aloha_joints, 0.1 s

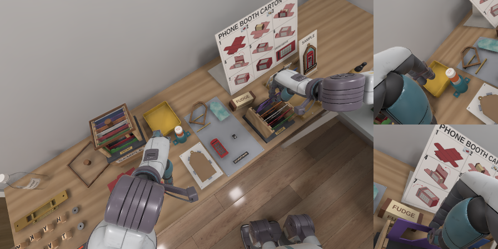R joints 146 34 -101 124 60 -72 86, 676 42 163, 11 5 -99, 97 22 12, 0, tips 21 48 153, 26 65 155, 9 56 78. L joints 20 71 59 135 85 -100 29, 469 475 240, 0 0 -100, -100 0 0, 119, tips 21 14 152, 30 -130 154, 6 -130 154. Torso joints 281. Base. Camera 346 375 790, 39 4 -92, -13 -99 -10
[0.342, 1.240, 1.022, 2.356, 1.476, -1.751, 0.501, 1.00, 0.021, 0.014, 0.152, 0.030, -0.130, 0.154, 0.006, -0.130, 0.154, 2.553, 0.597, -1.755, 2.169, 1.054, -1.264, 1.494, 0.00, 0.021, 0.048, 0.153, 0.026, 0.065, 0.155, 0.009, 0.056, 0.078, 0.281, 0.000, 0.000, 0.000]

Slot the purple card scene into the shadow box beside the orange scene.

[0.343, 1.242, 1.022, 2.355, 1.477, -1.751, 0.502, 1.00, 0.021, 0.014, 0.152, 0.030, -0.130, 0.154, 0.006, -0.130, 0.154, 2.521, 0.594, -1.784, 2.180, 0.996, -1.252, 1.524, 0.00, 0.022, 0.058, 0.149, 0.027, 0.055, 0.151, 0.009, 0.056, 0.078, 0.280, 0.000, 0.000, 0.000]
